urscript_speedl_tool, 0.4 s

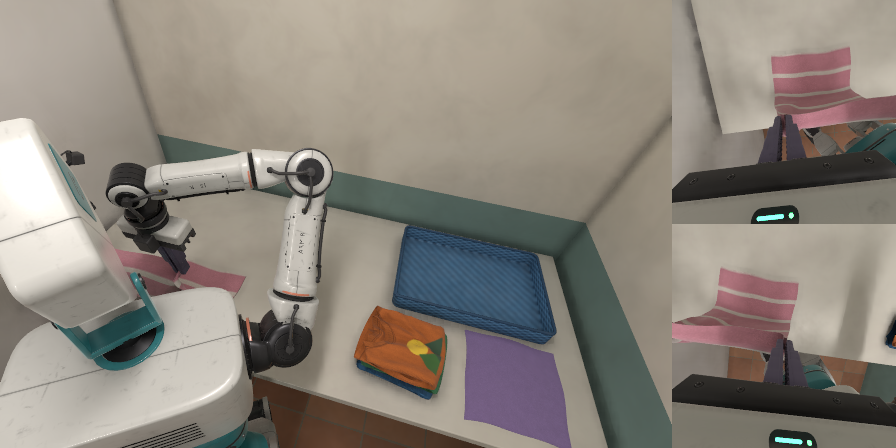R -313 619 484, 4 99 13, 97 0 -25, 4. L -540 619 545, 4 99 13, 97 -1 -25, 7. Base. Camera 887, 5 69 72, 100 -7 0

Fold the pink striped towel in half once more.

speedl(in_tool([-0.043, 0.000, 0.049, 0.01, -0.12, 0.00]), a=5) # right
rq_move(255) # right
speedl(in_tool([-0.044, 0.001, 0.051, -0.01, -0.12, 0.01]), a=5) # left
rq_move(239) # left
set_base([0.000, 0.000, 0.000])
